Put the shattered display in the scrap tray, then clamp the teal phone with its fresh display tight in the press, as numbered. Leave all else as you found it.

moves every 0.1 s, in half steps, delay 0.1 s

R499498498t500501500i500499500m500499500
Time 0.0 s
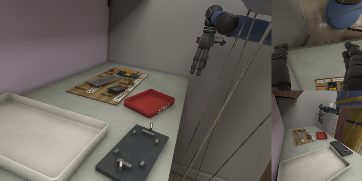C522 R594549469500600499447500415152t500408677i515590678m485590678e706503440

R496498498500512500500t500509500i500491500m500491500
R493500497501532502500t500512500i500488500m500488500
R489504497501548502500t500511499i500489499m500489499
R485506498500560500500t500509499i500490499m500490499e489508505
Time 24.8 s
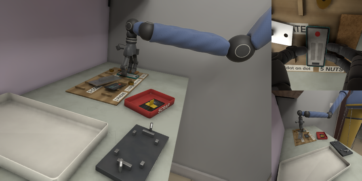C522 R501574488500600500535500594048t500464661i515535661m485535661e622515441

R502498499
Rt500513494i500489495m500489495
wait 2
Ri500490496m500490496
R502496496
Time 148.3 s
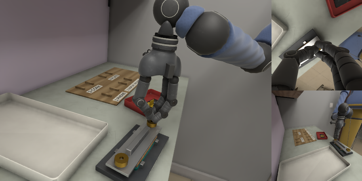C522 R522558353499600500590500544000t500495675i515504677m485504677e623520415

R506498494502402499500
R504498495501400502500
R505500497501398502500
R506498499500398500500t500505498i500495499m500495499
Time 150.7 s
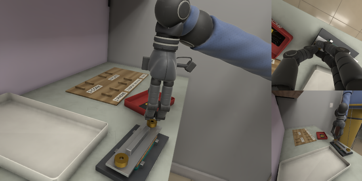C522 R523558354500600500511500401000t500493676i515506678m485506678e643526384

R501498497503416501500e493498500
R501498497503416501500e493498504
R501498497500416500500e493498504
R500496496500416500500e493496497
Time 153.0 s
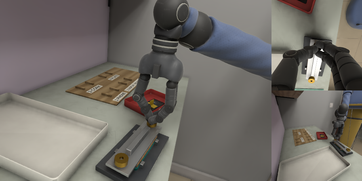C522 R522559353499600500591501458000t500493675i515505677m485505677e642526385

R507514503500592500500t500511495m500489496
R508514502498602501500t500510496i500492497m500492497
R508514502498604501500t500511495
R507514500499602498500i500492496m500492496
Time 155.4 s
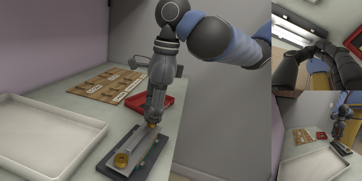C522 R523560352500600500517500599000t500495674i515504676m485504676e620518417

R500512500500598500500e505502492
R501512502500598500500e505502492
R501512502501598502500e506504491
R501512502501590502500i500491497e508504493
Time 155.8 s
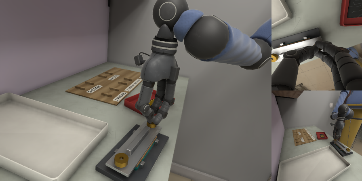C522 R522560352500600500578500562000t500495674i515504676m485504676e620517417

R504512502500576500500e506504494
R503512501500552500500e505504492
R503512501500524500500
hold
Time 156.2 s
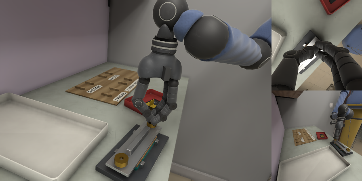C522 R522560353499600500598501519000t500495674i515504676m485504676e620517417

hold
R503502498e512508488
R503492498500496500500e518512487
R503488498500476500500e519512486
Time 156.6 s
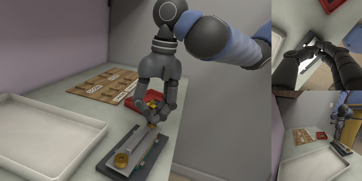C522 R522560353500600500598500519000t500495675i515504677m485504677e620518417

R505486497500450500500t500510496i500492497m500492497
R505490497501424502500t500509496i500493497
R506496494501410502500t500507497i500494497m500494498
R504498495502402499500t500504498i500496498m500496498
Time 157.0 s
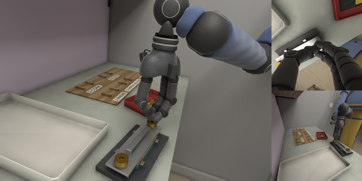C522 R522558353500600500581500558000t500495675i515504677m485504677e625521414

R503498498503402501500
R505500497501402502500m500496498
R506498499500400500500t500503499i500497499m500497499
R506496499500400500500t500499500i500501500m500501500
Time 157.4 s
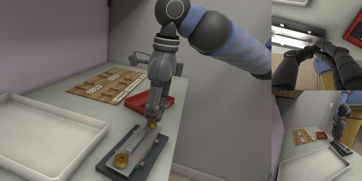C522 R523558352500600500520500598000t500494675i515504677m485504677e631524409

R506498499501400502500t500498500
R506498499501402502500i500501500m500501500
R506498499502402499500t500499500m500499500
R503498501502402499500t500501500i500499500
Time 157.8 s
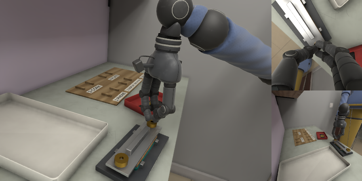C522 R524558352500600500448499585000t500493675i515505677m485505677e638527402

R503498501500400500500
R504498502500400500500
R505498501501402502500
R504498502503400501500t500499500i500500499m500500499
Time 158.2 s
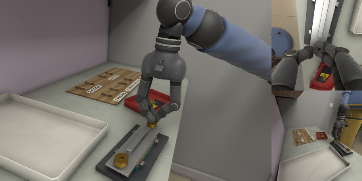C522 R524558353500600500404500527000t500493675i515505678m485505678e642528395

R503498501502400499500i500500499m500501500
R501496502502402499500t500501500m500500499
R500498500500404500500t500501500m500499500
R498498501500408500500i500499500
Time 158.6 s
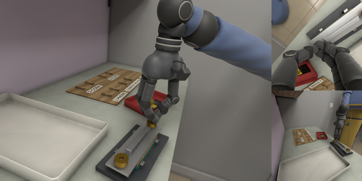C522 R524558354500600500411500454000t500493675i515506677m485506677e644527388

R500496500502414499500e494494483
R501496502503418501500e493496500
R500498500503418501500e494498506
R500498500500416500500e494498501
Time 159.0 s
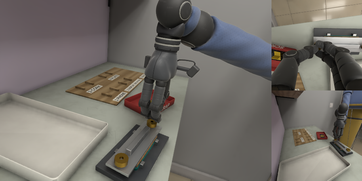C522 R524558354500600500457500410000t500493675i515505677m485505678e644527384

R499496498500418500500e493498500
R499496498502418499500e491496501
R499498498503418501500e490496503
R499498498500418500500e493498500
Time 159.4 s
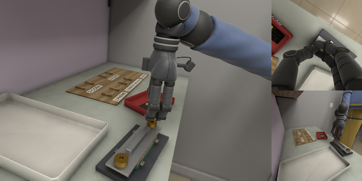C522 R523558354500600501519501402000t500493675i515505677m485505678e643526384

R501498497500418500500e495498499
R501498497500418500500e493498500
R501498497503420501500e493496500
R500498496503426501500e493496500
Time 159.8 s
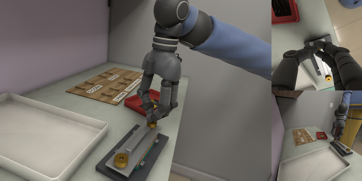C522 R522558354500600500572500430000t500493675i515505677m485505678e643526384

R501496495500438500500e495498503
R502496496500464500500
Ri500499500
R502498499
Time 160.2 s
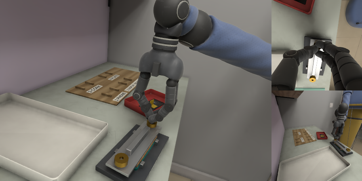C522 R522558353500600501592501461000t500493675i515505677m485505678e643526384

hold
hold
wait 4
R503502498
R504510500
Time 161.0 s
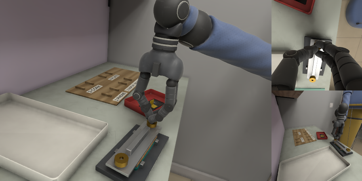C522 R522558353500600501592501461000t500493676i515505678m485505678e643526384

R503514501
R502514499500504500500
R502516499500526500500t500505498i500496498m500496498
R501516502500550500500t500511495i500491496m500491496
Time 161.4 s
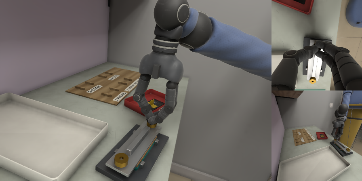C522 R522560354499600500591501458000t500493675i515505677m485505677e643526384

R504514502500576500500t500512495i500490496m500490496
R505514501499594498500t500511495
R505514501497600499500
R507514500498602501500
